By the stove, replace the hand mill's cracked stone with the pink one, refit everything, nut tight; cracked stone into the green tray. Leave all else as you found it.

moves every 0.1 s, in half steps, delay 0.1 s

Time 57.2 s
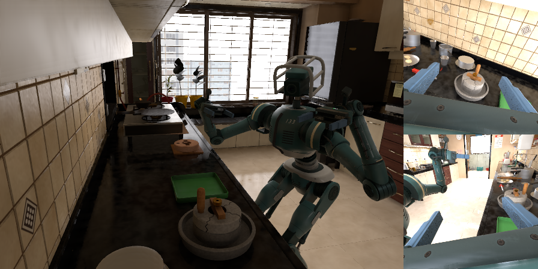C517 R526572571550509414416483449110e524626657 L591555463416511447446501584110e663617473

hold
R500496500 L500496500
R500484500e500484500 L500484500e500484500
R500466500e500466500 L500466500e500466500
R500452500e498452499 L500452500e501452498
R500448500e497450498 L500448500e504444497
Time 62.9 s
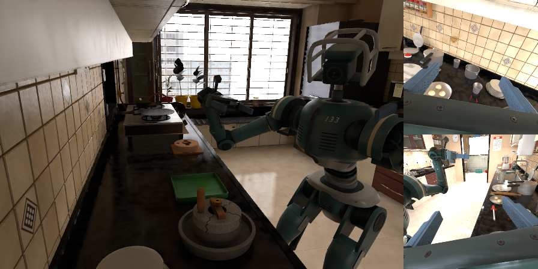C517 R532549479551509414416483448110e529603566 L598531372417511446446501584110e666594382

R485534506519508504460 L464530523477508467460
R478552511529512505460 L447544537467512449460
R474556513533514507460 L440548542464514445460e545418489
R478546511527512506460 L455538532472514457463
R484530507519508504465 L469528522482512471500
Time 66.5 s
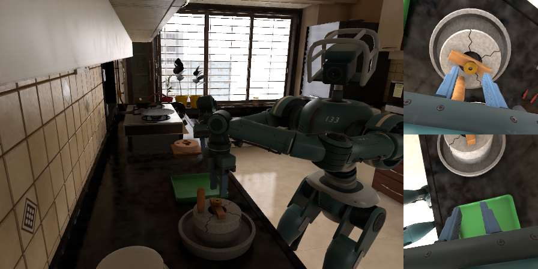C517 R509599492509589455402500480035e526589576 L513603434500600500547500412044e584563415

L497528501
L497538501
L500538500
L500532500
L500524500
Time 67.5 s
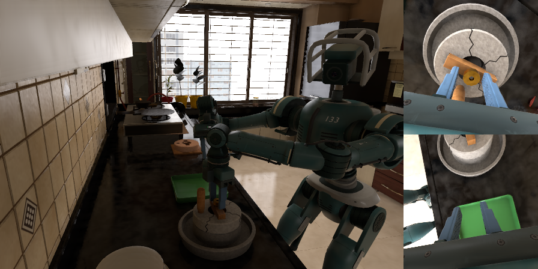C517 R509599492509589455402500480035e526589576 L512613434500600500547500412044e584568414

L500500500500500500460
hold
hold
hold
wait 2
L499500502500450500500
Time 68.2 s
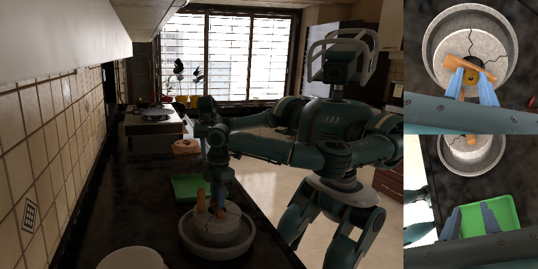C517 R509599492509589455402500480035e526589576 L512613434500600500547500412027e584568414

L499500502500400500500
L499500502500376500500
L499500502500376500500
L499500502499376502500
L499500502499374502500
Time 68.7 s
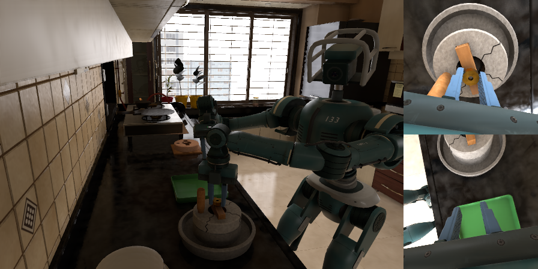C517 R509599492509589455402500480035e526589576 L512613434500600500600500492027e584568414

L499500502498374499500
L499500502498376499500
Re500500500 L499498502499376502500e499510502
L499498502499376502500
L499498502497376501500
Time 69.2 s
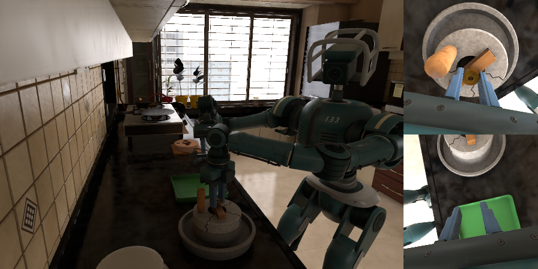C517 R509599492509589455402500480035e526589576 L512613434500600500551500586027e584570414

L499496502497376501500
L499496502497376501500
L499496502497376501500
L499496502497376501500
L499494502497376501500
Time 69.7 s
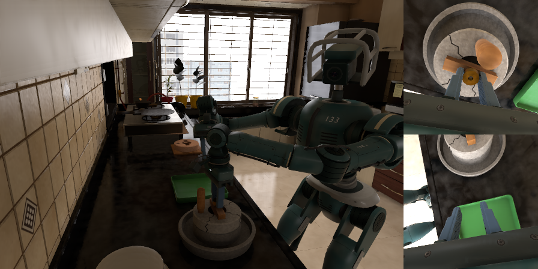C517 R509599492509589455402500480035e526589576 L512613434500600500445500584027e584571415

L499494502497374501500
L499494502498376499500
L499494502498376499500
L499494502498376499500
L499494502498376499500
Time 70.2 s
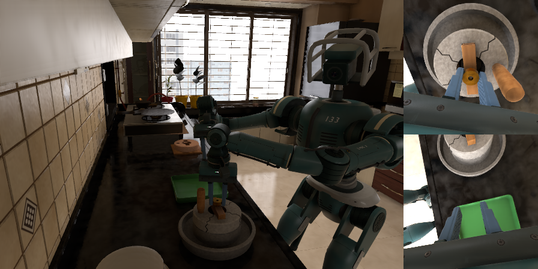C517 R509599492509589455402500480035e526589576 L512613434500600500400500498027e584572415

L499494502497384501500e496510507
L499494502499424502500
L499494502500470500500
hold
hold
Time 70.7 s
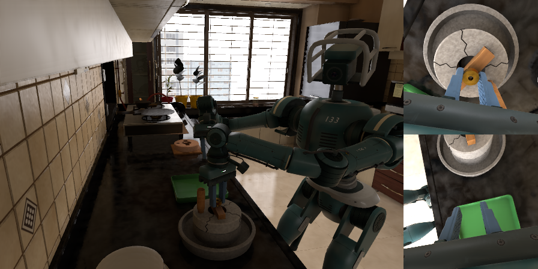C517 R509598492509589455402500480035e526589576 L512613434500600500423500436027e583573416

L500500500500500500500
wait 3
L500500500500500500510
L500500500500500500509
hold
hold
L500500500500504500500
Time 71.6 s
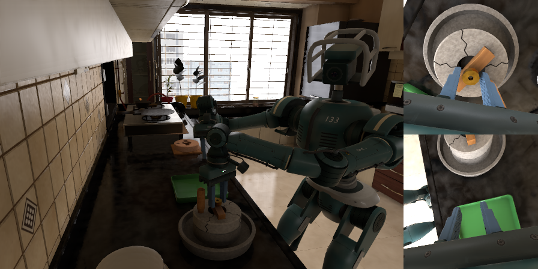C517 R509599492509589455402500480035e526589576 L512613434500600500423500436036e583573416

L500498500500542500500
L499496502502588501500
L500498500502616501500
L500500500500624500500
L500502500500626500500
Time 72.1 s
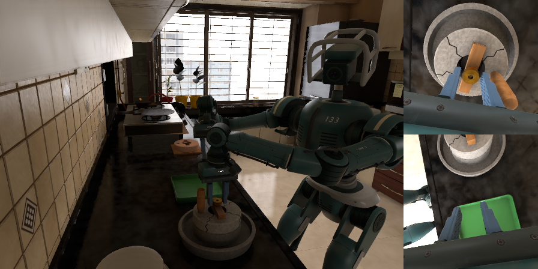C517 R509599492509589455402500480035e526589576 L512612434500600500400500494036e583572415

L500502500500626500500
L500502500500626500500
L500500500500626500500
L500500500501624498500
L500500500501624498500
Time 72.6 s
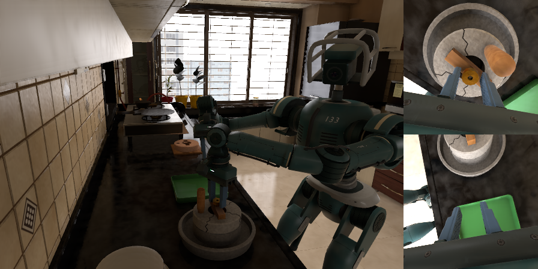C517 R509599492509589455402500480035e526589576 L512613434500600500442500582036e584571415

L500500500503624499500
L500500500502624501500
L500500500502626501500
L500500500500626500500
L500500500500624500500
